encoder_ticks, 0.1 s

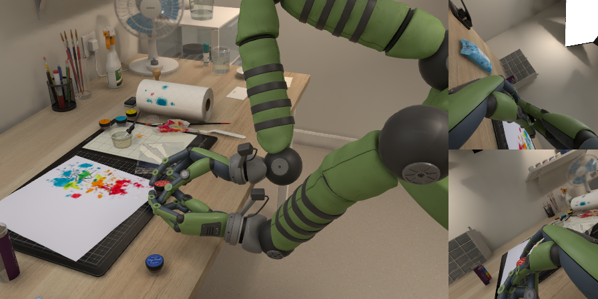R joints 36 53 17 132 12 -97 36, 615 -400 122, 91 0 -41, 10 -97 21, 20, tips 16 17 147, 16 66 145, 7 36 66. L joints -37 98 6 71 2 -76 68, 607 -409 110, 32 -94 12, -94 -33 -7, 20, tips 16 -16 147, 15 -65 144, 7 -35 74. Torso joints 474. Camera 821 330 646, -37 -78 -50, -90 43 1
2463,2652,2240,3549,2179,940,2463,20,16,17,147,16,66,145,7,36,66,1622,3161,2114,2854,2074,1185,2825,20,16,-16,147,15,-65,144,7,-35,74,474

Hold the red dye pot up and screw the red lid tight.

2463,2653,2240,3548,2179,940,2463,5,16,19,147,16,63,144,6,36,67,1622,3161,2114,2854,2073,1186,2826,4,15,-27,148,16,-51,140,7,-35,71,474
